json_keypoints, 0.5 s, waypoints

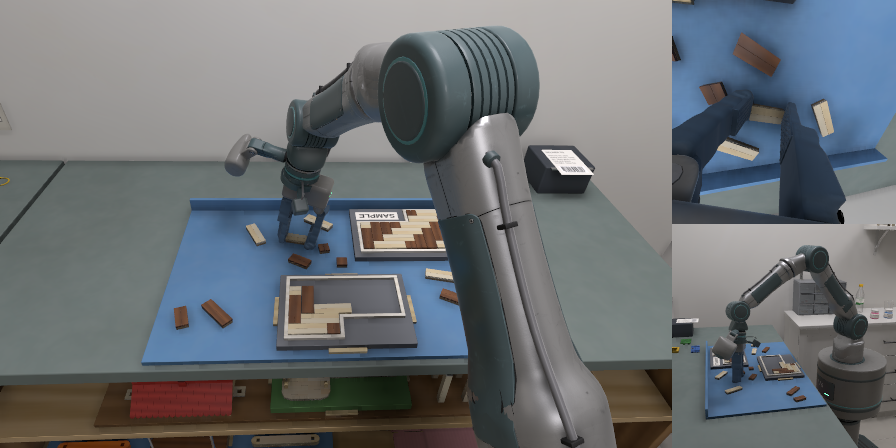R 649 106 27, 10 18 -98, 48 85 21, 39. Base. Camera -37 245 597, 75 -26 -61, -30 -95 4
{"arm": {"points": [636.5, 83.9, 144.5, 634.6, 80.7, 21.0, 662.9, 130.9, 33.3]}, "base": [0.0, 0.0, 0.000]}

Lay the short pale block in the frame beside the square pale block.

{"arm": {"points": [594.6, 90.2, 173.3, 593.6, 87.3, 50.0, 617.0, 138.4, 62.0]}, "base": [0.0, -0.2, 0.000]}
